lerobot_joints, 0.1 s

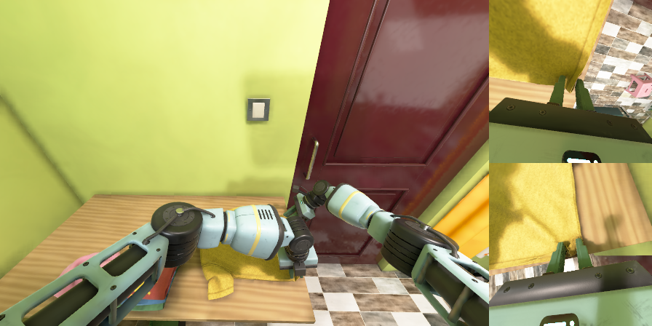R joints 70 24 -77 38 113 -65 -89, 581 -193 26, 3 61 -79, 100 -5 1, 22. L joints 80 -14 -107 65 84 -64 81, 353 -174 24, -5 -15 -99, -1 -99 15, 21. Torso joints 520. Base. Head 0 33. Camera 96 0 635, 84 0 -55, 0 -100 0
{"right_j1.pos": 69.9, "right_j2.pos": 24.1, "right_j3.pos": -77.2, "right_j4.pos": 38.1, "right_j5.pos": 113.3, "right_j6.pos": -65.4, "right_j7.pos": -88.6, "right_grip.pos": 20, "left_j1.pos": 79.6, "left_j2.pos": -14.3, "left_j3.pos": -107.0, "left_j4.pos": 64.8, "left_j5.pos": 84.4, "left_j6.pos": -63.8, "left_j7.pos": 80.8, "left_grip.pos": 19, "t1.pos": 520.1, "forward.pos": 0.0, "left.pos": 0.0, "turn_left.pos": 0.0, "pan.pos": 0.0, "tilt.pos": 33.0}

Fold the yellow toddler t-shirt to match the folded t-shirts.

{"right_j1.pos": 70.4, "right_j2.pos": 24.1, "right_j3.pos": -76.7, "right_j4.pos": 35.9, "right_j5.pos": 113.2, "right_j6.pos": -67.0, "right_j7.pos": -90.2, "right_grip.pos": 20, "left_j1.pos": 78.6, "left_j2.pos": -15.6, "left_j3.pos": -106.4, "left_j4.pos": 62.8, "left_j5.pos": 84.0, "left_j6.pos": -62.7, "left_j7.pos": 79.9, "left_grip.pos": 19, "t1.pos": 520.1, "forward.pos": -0.1, "left.pos": -0.2, "turn_left.pos": 0.0, "pan.pos": -0.1, "tilt.pos": 33.0}
